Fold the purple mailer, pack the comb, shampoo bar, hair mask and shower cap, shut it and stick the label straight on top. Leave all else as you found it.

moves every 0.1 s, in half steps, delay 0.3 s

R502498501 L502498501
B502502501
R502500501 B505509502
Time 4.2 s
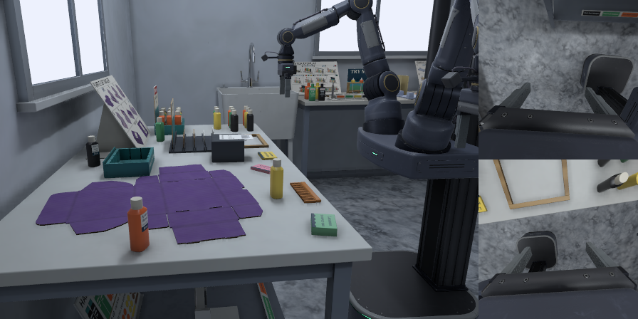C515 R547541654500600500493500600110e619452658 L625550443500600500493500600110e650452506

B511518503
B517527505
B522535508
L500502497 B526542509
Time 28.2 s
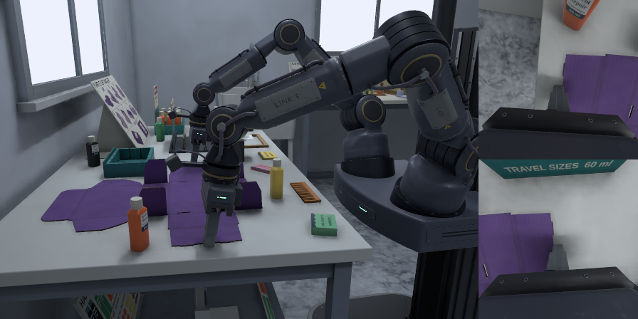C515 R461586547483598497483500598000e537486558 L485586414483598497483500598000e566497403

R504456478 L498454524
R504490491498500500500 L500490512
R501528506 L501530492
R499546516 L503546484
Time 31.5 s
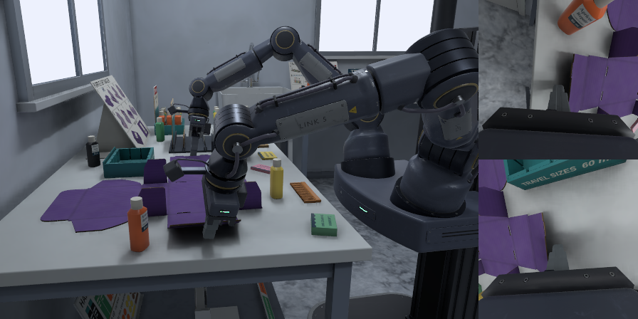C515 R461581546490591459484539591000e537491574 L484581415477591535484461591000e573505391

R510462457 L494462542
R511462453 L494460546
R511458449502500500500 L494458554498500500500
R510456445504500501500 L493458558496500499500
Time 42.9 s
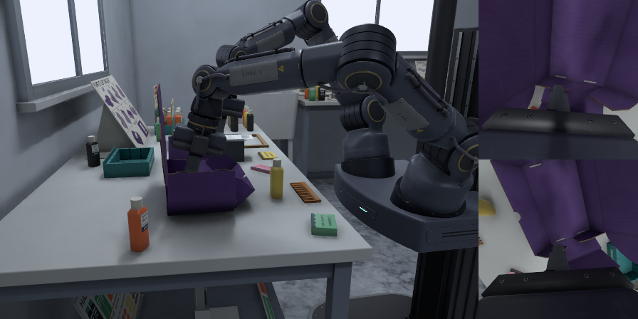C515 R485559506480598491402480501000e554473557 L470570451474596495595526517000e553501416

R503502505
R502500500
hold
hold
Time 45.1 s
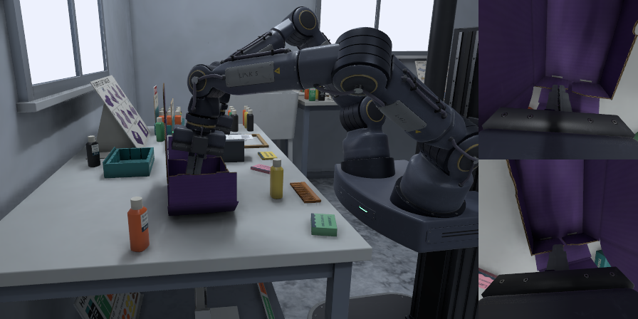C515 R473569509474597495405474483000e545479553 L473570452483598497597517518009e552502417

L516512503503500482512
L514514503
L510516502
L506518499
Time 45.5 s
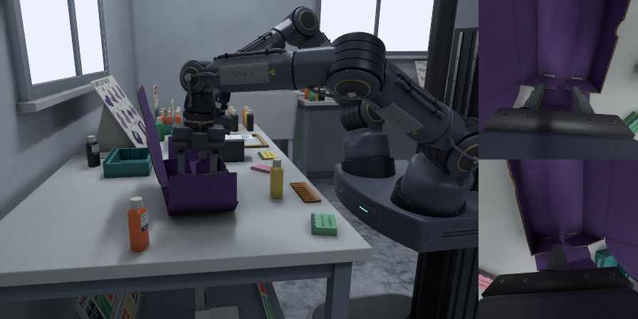C515 R473569508474596495405473483000e545479553 L476568452493600499598507518056e549504419

R506506501 L502518498
R506496501 L500518498
R504482501500500498540
R500454500498502498540 L500518498499500496500
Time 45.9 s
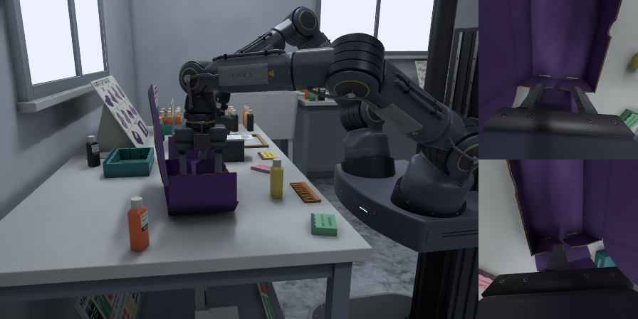C515 R473569508474596495405473483000e545479553 L478569453498600500598502518063e550504419

R495428505496506499540 L498518498499500496495
R486424520491524496540
R475434534483544493540 L500518498500500498489
R461458548474562489528
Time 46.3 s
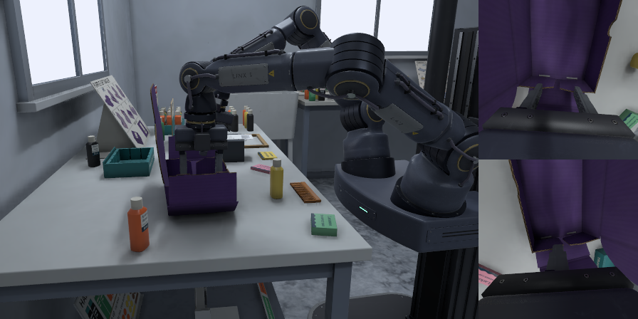C515 R473565509475597495405474484000e546478554 L478569453498600500598502518063e549504419

R452474560468578486500
R455488565464584483500 L498514498
R462496564462586483500
R473504560461584483500 L498514498500500500500
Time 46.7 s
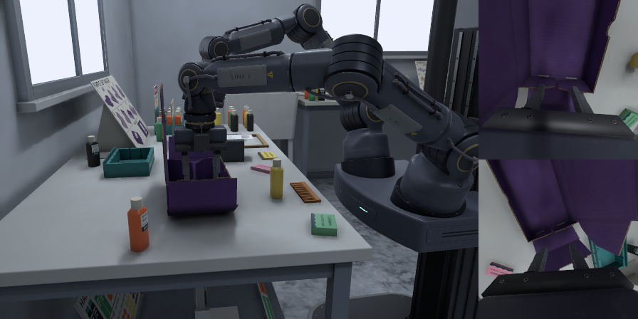C515 R468551515477597490403479515050e548477558 L478570453500600500598500518053e549505420

R481510560459584480500
R490518555461578481500
R491528549464570483500
R495542538474554487500
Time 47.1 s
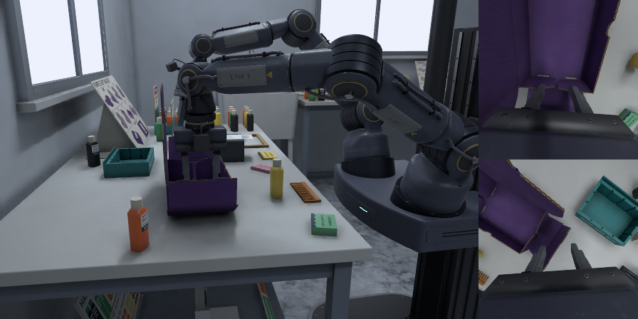C515 R459550529480595477431503572050e545480563 L478570453500600500598500518053e549505420

R498550522483532491500
R501548508492514497500
R500538502
R500520498
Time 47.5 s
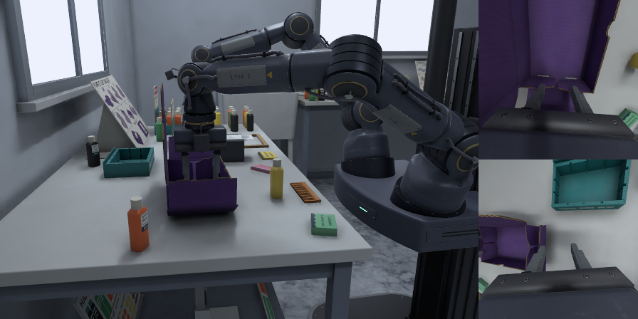C515 R457555539477591465473529592050e546481570 L478570453500600500598500518052e549505420

R502506500500500500500
hold
hold
hold
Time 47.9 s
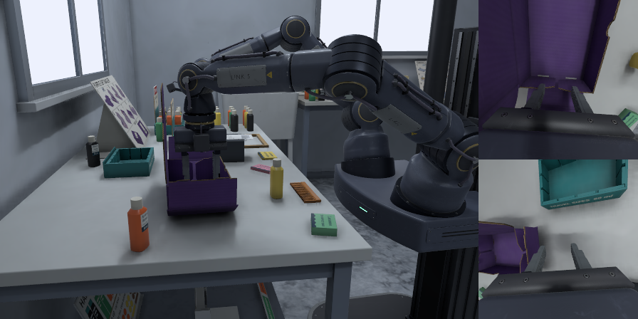C515 R457565540475589462483534592050e544483571 L478570453500600500598500518052e549505420

R504496470
R509492443
R511486431498498500500
R510482433
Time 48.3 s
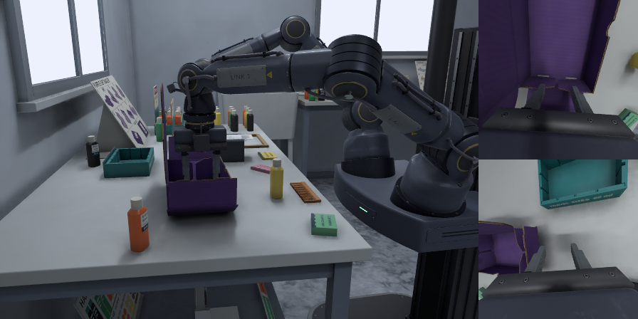C515 R457565541476589462483534592050e544483571 L478570453500600500598500518052e549505420

R511484429496500501500
R512490427495502503500
R510498427493502503500
R509508428493502503500
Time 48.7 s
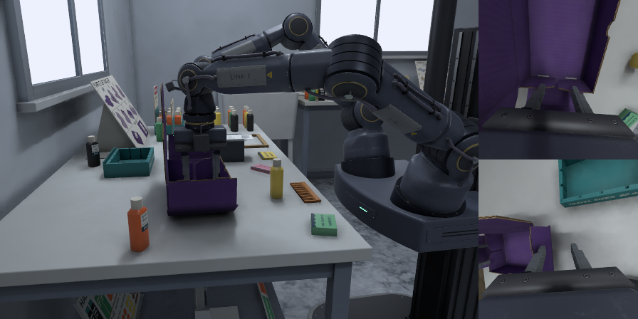C515 R458562528476589461483535592050e544482566 L478570453500600500598500518052e549505420

R507518440495502503500e493500472
R508526449495502505500
R503532462497502506500
R501536472499504508500
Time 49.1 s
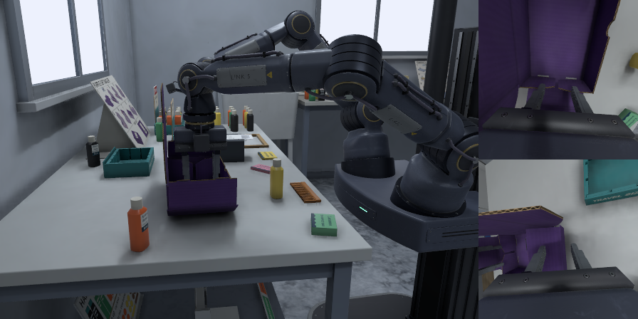C515 R460562511473586458483539590050e544481561 L478570453500600500598500518052e549505420

R500542480510504510500
R503542486522502512494
R503538492532502516500
R502534500537504519488
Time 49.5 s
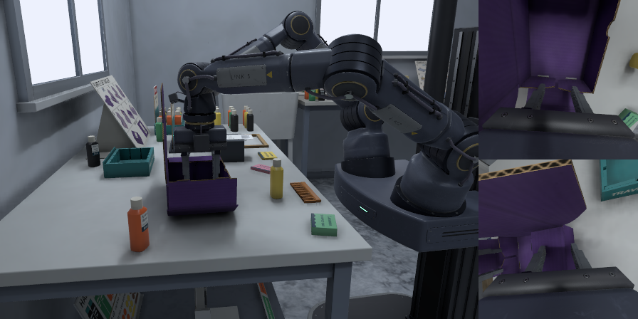C515 R461568504469584456484540590050e542481557 L478570453500600500598500518052e549505420

R499528504537502519500
R502526502532500516500
R502524500522500512500
R502522502513502508497
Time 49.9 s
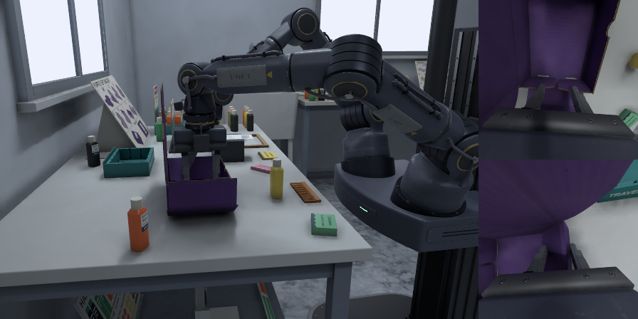C515 R461577503457587478482516597040e544480543 L478570453500600500598500518052e549505420

hold
R500508500502500500500
hold
hold
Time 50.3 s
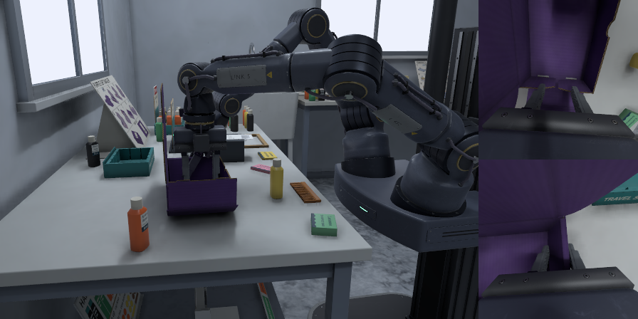C515 R461581503449586490482501598036e548480529 L478570453500600500598500518052e549505420

hold
R500500502500500500490
R499500506500500500490
R496500509500500500490
R495500513
R498500512500500500490
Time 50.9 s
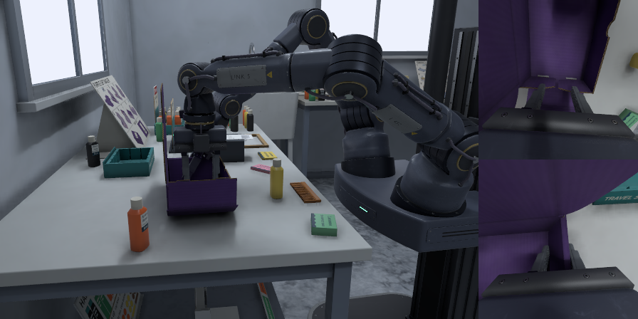C515 R461581503449586491482500598036e547481528 L478570453500600500598500518052e549505420

R498502512502500500490
R501504508504500501490
R501506508504500501490
R501506504504500499492
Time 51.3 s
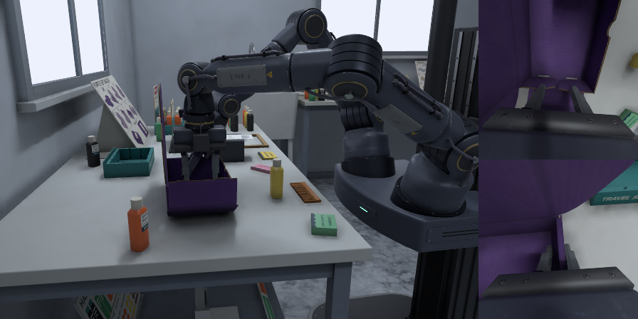C515 R460581505450586489481502598021e547480531 L478569453499600500598501518052e549504420

R502506502504500499493
R502506498502500500495
R502506498500500500495
hold
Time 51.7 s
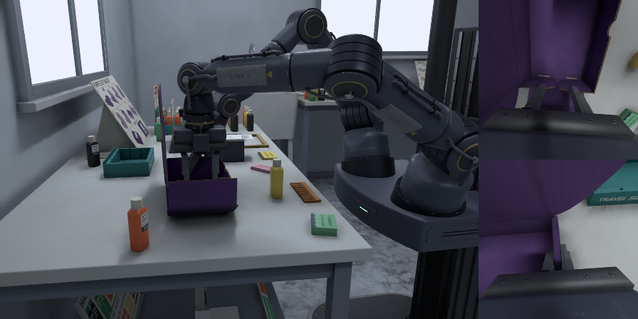C515 R460581506449586490482500598009e547480531 L478569453499600500598501518052e549504420

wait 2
R503508496
R503516496
R503522496
R502530498
R502532498500500500510
R502532498500500500504
hold
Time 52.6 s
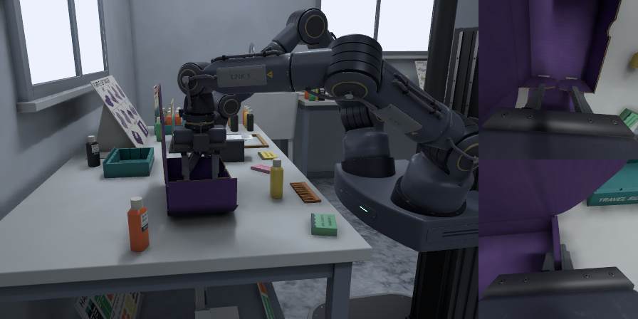C515 R460581506449586491482500598009e547480530 L478569453499600500598501518052e549505420

hold
hold
R496512499
R496516499
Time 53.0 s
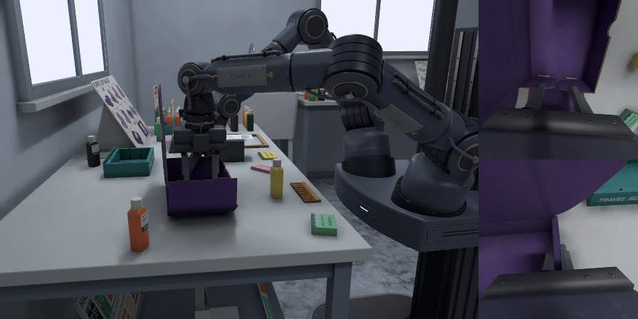C515 R461583506450586491482500598014e546481530 L478569453499600500598501518052e549505420

R496522499
R496528499
R496532499
R496534499
hold
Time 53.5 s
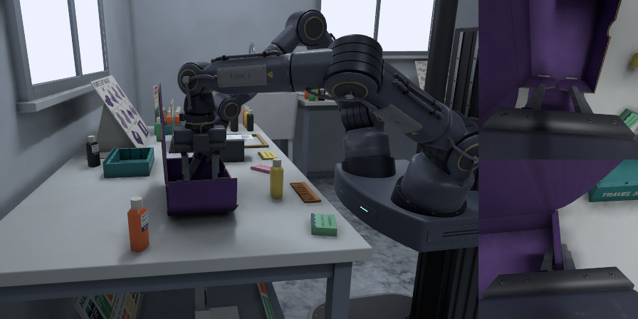C515 R461584506450586491482500598013e546482530 L478569453499600500598501518052e549505420

hold
hold
R494520499 L500502500
R494510499 L500488500
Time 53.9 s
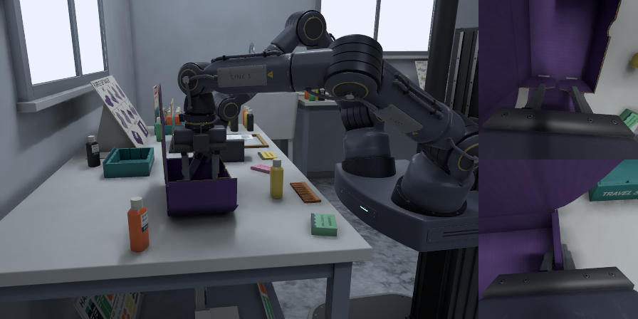C515 R461584506451587491482500598013e545482530 L478569453499600500598501518052e549505420

R494506499 L500458498500498500497
L501428494502492502500e512480502
L500420480507474507500
L499434463512454512500
L496454442517434517500
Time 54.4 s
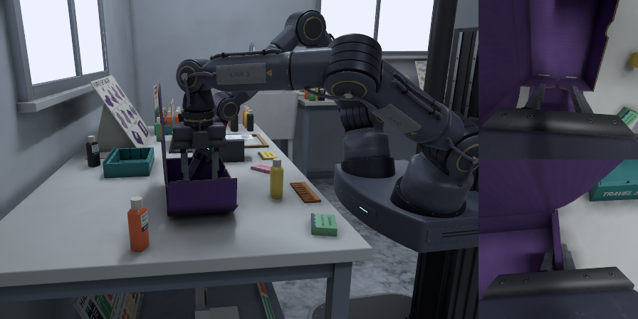C515 R461584506451587491482500598013e546482530 L478566452500600500598500519052e549504421

L497472430520420522500
L498484422525412519500
L502492425528410513500
L505506428535412507500e550494452
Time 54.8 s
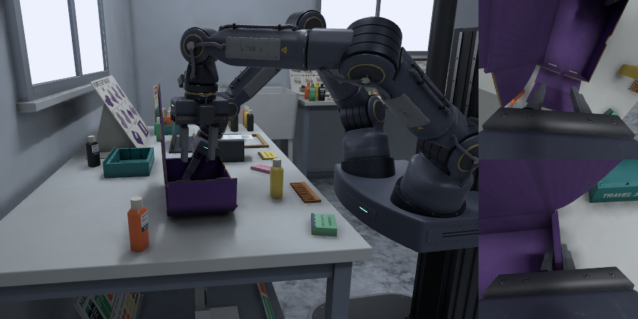C515 R460584506450586491482500598013e546482530 L477553447493600505591505542049e557497415

L511516431543414500500
L512524437543420498500
L511530443539428497500
L510546457531446498500
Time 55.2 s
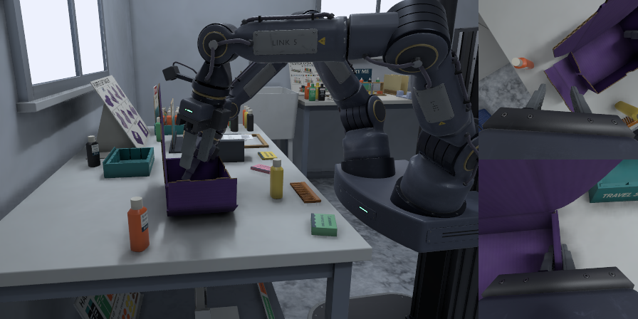C515 R460584506450586491482500598013e546482530 L477551429473595514539497592049e570492405

L507556475519468497500
L504550491509486498500
L500538498
L500520500500500500500
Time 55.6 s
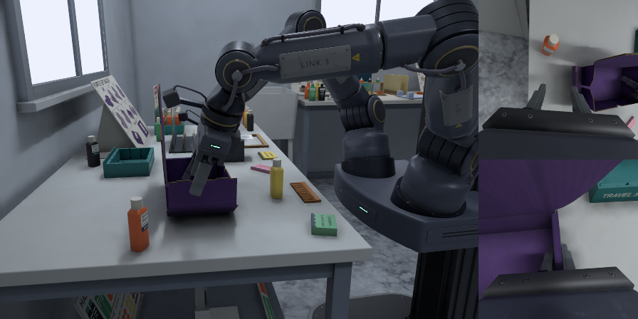C515 R460584506450586491482500598013e546482530 L479558416465590525489470595049e577493397

L502506502500500502500
hold
L502498502
hold
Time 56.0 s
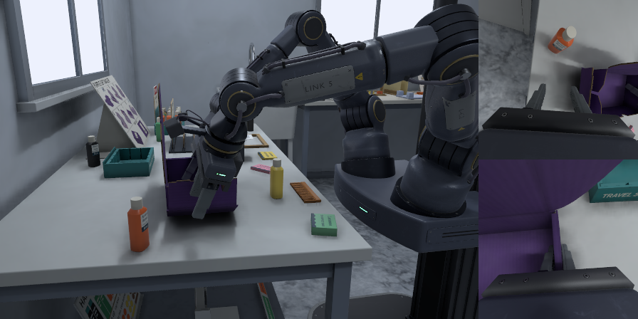C515 R460584506450586491482500598013e546482530 L479566415464590526483466592049e577496395

hold
L494494519
L489488537
L488486544
L489486547
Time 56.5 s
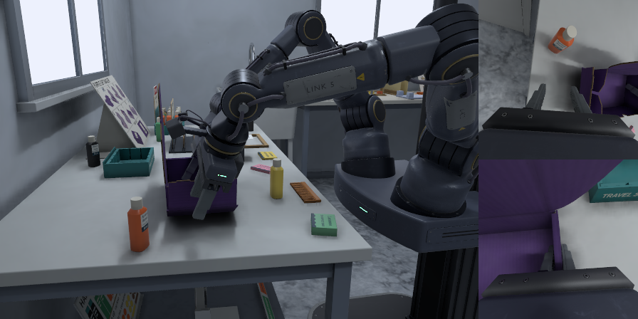C515 R460584506450586491482500598013e546482530 L480566415463589526483466592049e577496395

L488484555502500500500e483498515
L486482565504500501500e481498517
L485484572504498503500e480496521
L485490572503498505500
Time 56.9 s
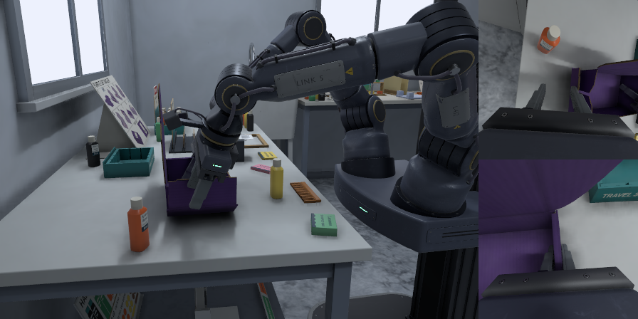C515 R460584506450586491482500598013e546482530 L477564422463589526483466592049e574494398

L485500572505498505500
L483508570505498505500
L485518560503498505500
L487524550503498505500
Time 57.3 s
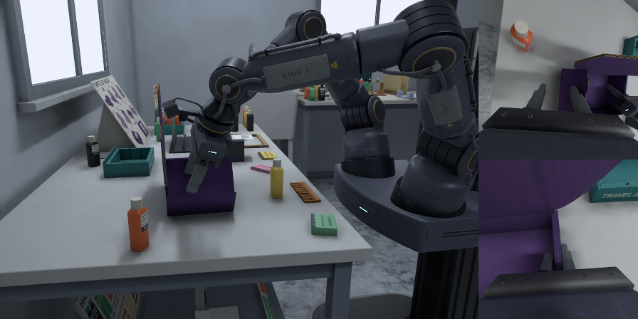C515 R460584506450586491482500598013e546482530 L474561437462588528483463591049e571493402

L489530537501498506500
L491538529497498508500
L492542521486498508500
L497544514475496505495
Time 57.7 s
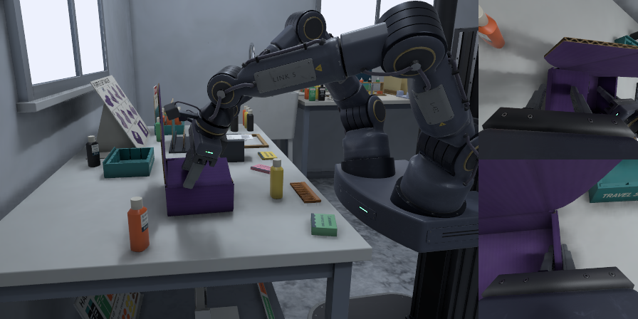C515 R460584506450586491482500598013e546482530 L471564449459586530483460590049e566494407

L501538506465496504500
L502532500458496505489
L503526496460498505500e481480568
L502526500465500504497e481490559
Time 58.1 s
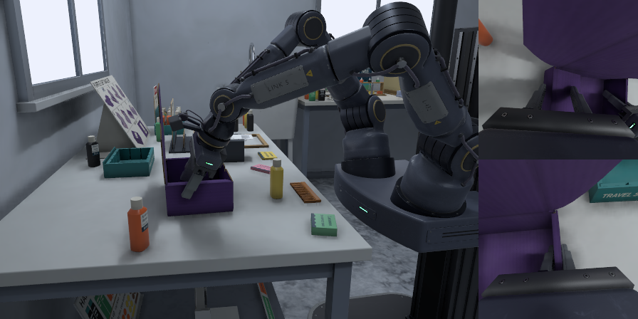C515 R460584506450586491482500598013e546482530 L468573454453586522483467593049e562492413

L501526496475500502500
L500520498486500501500
L502512498493500503500
hold
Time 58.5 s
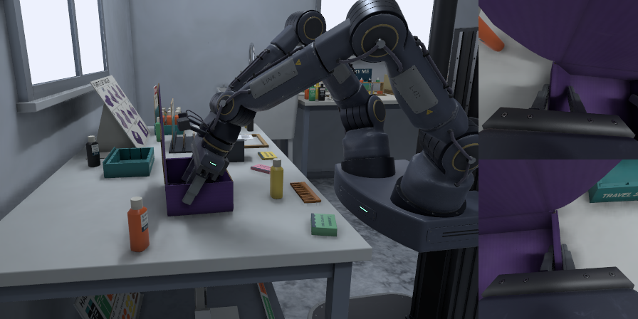C515 R460584506450586491482500598013e546482530 L469578454450587497482493598036e559488427

L502500498498498500500
L500498498498500500503
L500498498500500500500
hold
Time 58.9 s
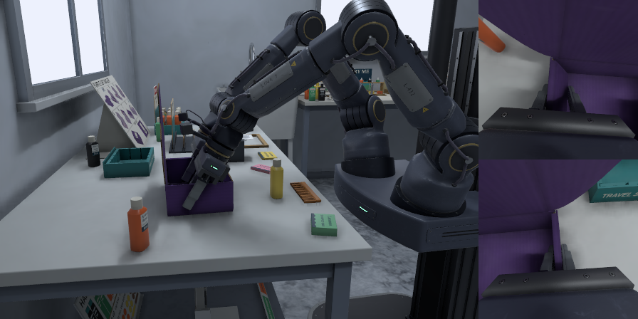C515 R460584506450586491482500598013e546482530 L469581454449585491482499598036e558487431

hold
hold
hold
L503500496498498500473
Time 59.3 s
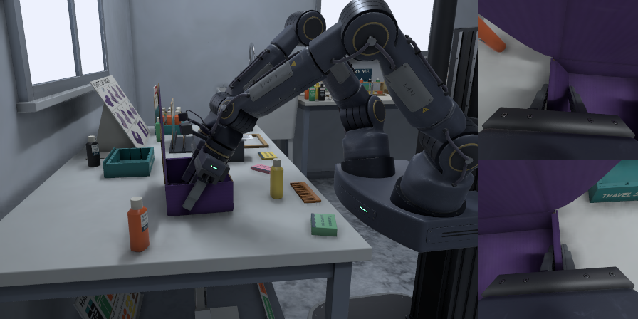C515 R460584506450586491482500598013e546482530 L469581453449586491482499598039e557487431

L503500492
L504500489
L505500487
L505504487
L501508492496498499492
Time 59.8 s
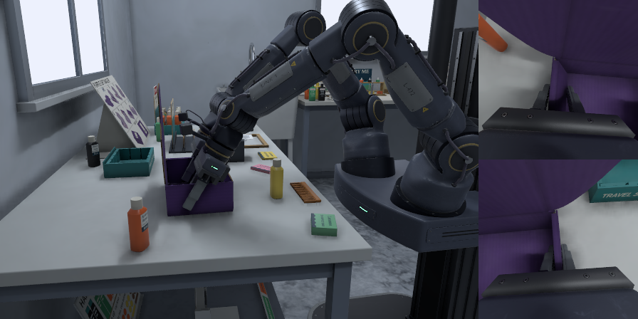C515 R460584506450586491482500598013e546482530 L469581453449586490481500598034e558487431

L501508492496498497493
L502506498498500498495
L502506498500500500495
hold
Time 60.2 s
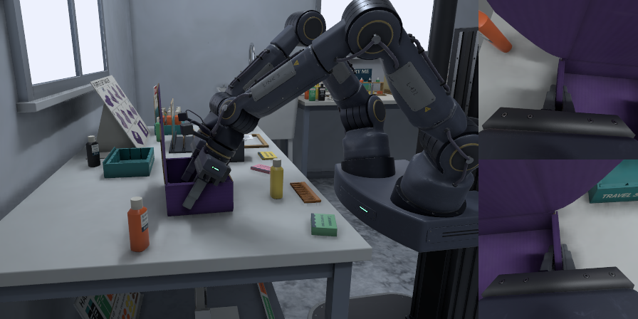C515 R460584506450586491482500598013e545482530 L469581450449585490481500598009e558487430

hold
L502508498
L502514498
L502520498
L502526498
L502532498500500500510
L502534498500500500504
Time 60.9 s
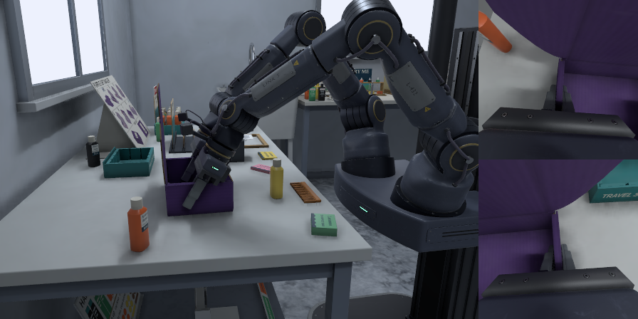C515 R460584506450586491482500598013e545482530 L469581450449585490481500598008e558487430

hold
hold
hold
hold
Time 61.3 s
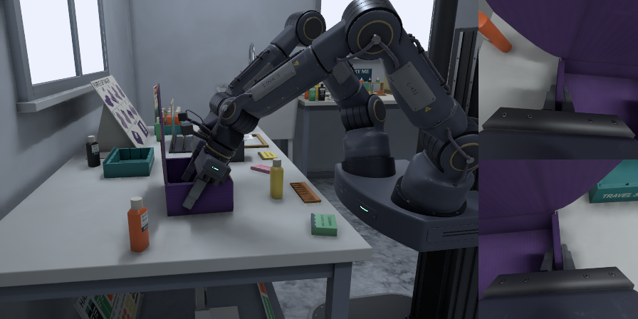C515 R460584506450586491482500598013e545482530 L469581450449585490481500598009e558487430

L496516497
L496522497
L496528497
L496532497
L494536497
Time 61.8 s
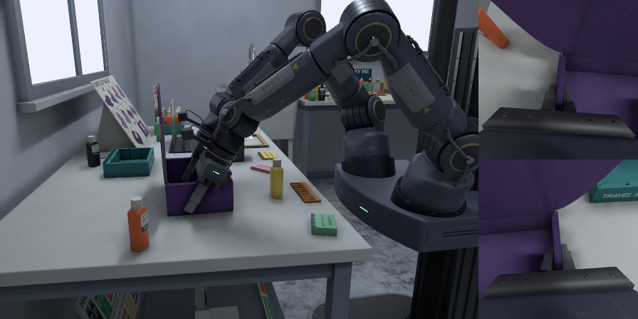C515 R460584506450586491482500598013e545482530 L470583451450586491481500598012e558488430

L494536497
L494534497497498504500
hold
hold
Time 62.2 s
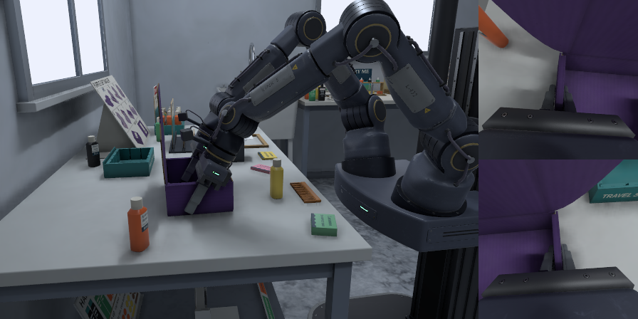C515 R460584506450586491482500598013e545482530 L470584451451587492481499598012e557488429

L493518495
L493504495
L492492497
L492486497497500508487
